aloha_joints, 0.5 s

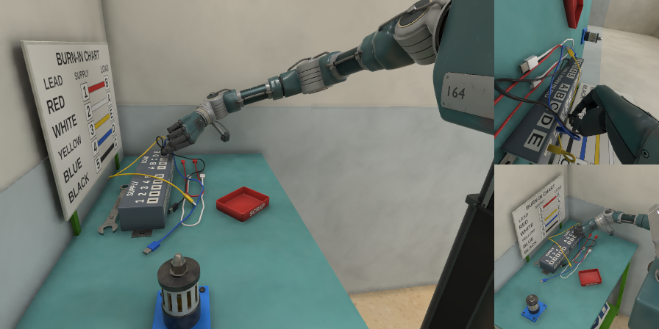R joints 35 67 -48 62 -25 51 14, 607 -428 910, 87 7 -49, -6 100 4, 0, tips 16 40 124, 16 55 125, 7 45 63, -10 43 56, -22 42 51. Torso joints 738. Base. Camera 516 368 1194, -17 -91 -39, -98 17 4
[0.604, 1.162, -0.843, 1.087, -0.445, 0.896, 0.236, 0.00, 0.016, 0.040, 0.124, 0.016, 0.055, 0.125, 0.007, 0.045, 0.063, -0.010, 0.043, 0.056, -0.022, 0.042, 0.051, 0.738, 0.000, 0.000, 0.000]

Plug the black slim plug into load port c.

[0.663, 1.150, -0.888, 1.055, -0.517, 0.936, 0.289, 0.00, 0.020, 0.063, 0.114, 0.021, 0.031, 0.113, 0.007, 0.045, 0.063, -0.010, 0.043, 0.056, -0.021, 0.041, 0.051, 0.738, 0.000, 0.000, 0.000]
